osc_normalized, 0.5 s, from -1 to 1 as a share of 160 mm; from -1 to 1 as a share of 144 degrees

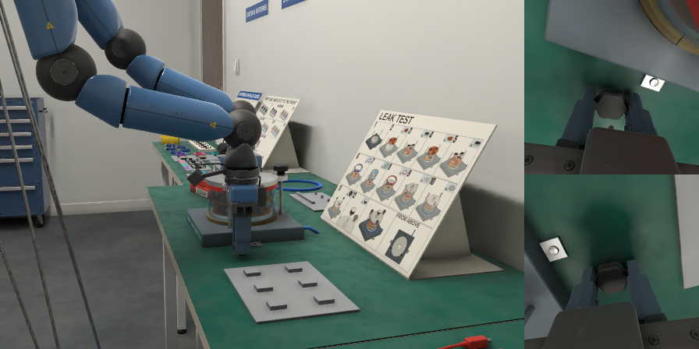R 453 -245 22, 0 0 -100, -15 -99 0, 35. L 547 78 25, 0 0 -100, -99 -12 0, 35. Base. Camera 174 -1214 342, 31 93 -18, 95 -31 1

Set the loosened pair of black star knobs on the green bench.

[0.004, -0.002, -0.016, 0.003, 0.000, 0.000, -0.06, -0.002, 0.001, -0.031, 0.000, 0.000, -0.004, -0.06, 0.000, 0.000, 0.000]
